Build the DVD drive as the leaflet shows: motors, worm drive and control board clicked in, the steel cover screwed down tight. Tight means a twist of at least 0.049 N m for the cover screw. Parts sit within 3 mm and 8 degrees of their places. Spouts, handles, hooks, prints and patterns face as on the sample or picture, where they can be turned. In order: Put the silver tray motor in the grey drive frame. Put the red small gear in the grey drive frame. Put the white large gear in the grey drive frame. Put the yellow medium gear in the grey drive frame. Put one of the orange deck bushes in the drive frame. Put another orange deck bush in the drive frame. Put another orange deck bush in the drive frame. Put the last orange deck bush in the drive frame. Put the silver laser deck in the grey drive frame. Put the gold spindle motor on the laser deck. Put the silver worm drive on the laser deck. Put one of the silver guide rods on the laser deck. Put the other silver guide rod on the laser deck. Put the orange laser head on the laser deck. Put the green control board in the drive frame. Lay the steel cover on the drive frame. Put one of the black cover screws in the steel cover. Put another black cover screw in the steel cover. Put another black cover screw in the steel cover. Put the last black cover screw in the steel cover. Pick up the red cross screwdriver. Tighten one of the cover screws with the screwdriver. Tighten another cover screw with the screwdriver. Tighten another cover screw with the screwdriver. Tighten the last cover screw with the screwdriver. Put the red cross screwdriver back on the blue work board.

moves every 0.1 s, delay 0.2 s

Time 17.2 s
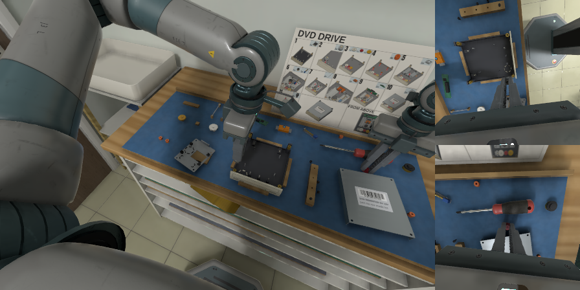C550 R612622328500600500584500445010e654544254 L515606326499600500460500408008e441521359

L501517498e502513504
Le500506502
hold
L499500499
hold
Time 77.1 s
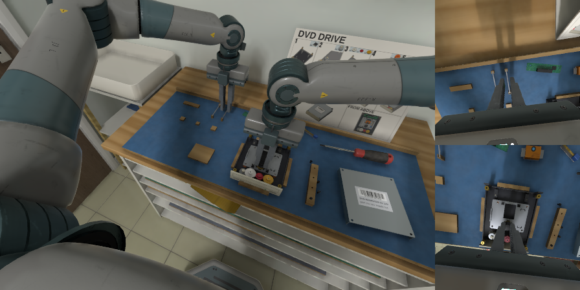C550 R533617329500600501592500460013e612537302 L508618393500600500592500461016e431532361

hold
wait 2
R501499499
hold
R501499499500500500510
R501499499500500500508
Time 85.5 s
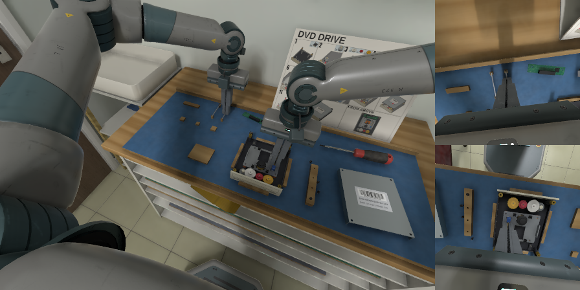C550 R543620331499600499409500541003e615523296 L508622393500600500593500462002e432534362

hold
hold
R500502498
hold
hold
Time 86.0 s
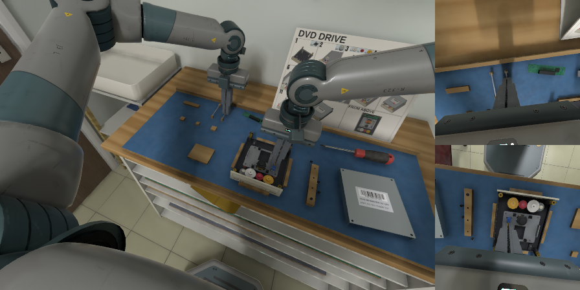C550 R543619331499600499409500541003e615523296 L508622392500600500593500462002e432534361

R500501498
R500501497
hold
R501501498
R502501499
hold
R502501500
R501501501
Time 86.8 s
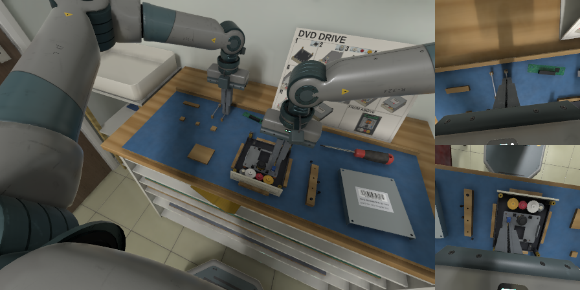C550 R543619330499600500409500541003e615522295 L508622392500600500593500462002e432533361

R500501500
R499501500
R499501499
R499501498
R500501497
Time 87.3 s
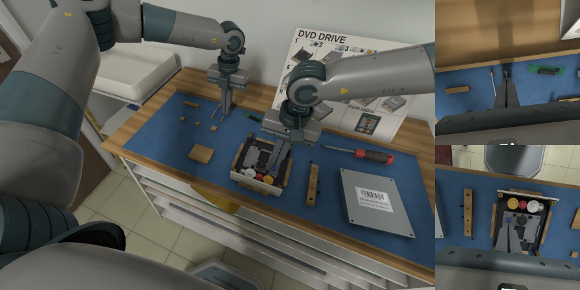C550 R543619331500600499409500541003e615523296 L508622392500600500593500462002e432534361

R501502497
R502502498
R502503499
R501508499
R501513499
R501518499
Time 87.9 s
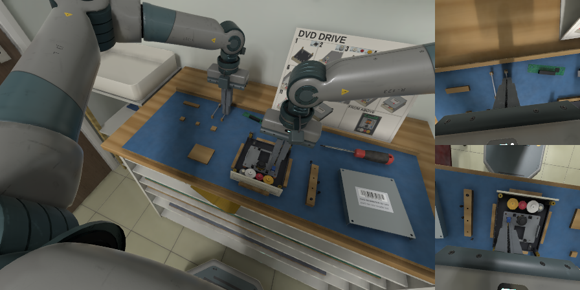C550 R543619330499600500409500541003e615522295 L508622392500600500593500462002e432534361

R501522499
R501523499
R502522499
R502517499e496506504
R502511499
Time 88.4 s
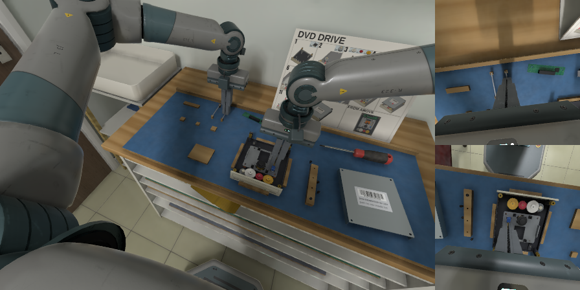C550 R543620331499600499409499541003e615524297 L508622393500600501593500462002e432534362

R502506499
R502503499
R502502499
hold
R501502499
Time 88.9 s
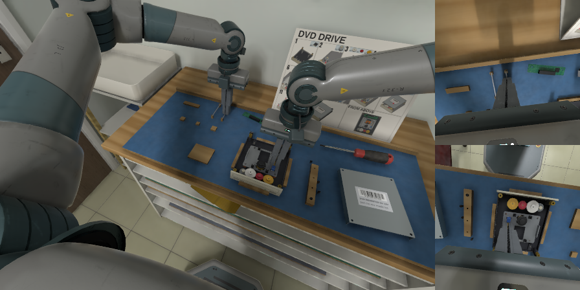C550 R543620331499600499409499541003e615522296 L508622392500600500593500462002e432534361

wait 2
R501500499
R501498499
R501496499
R501494499
hold
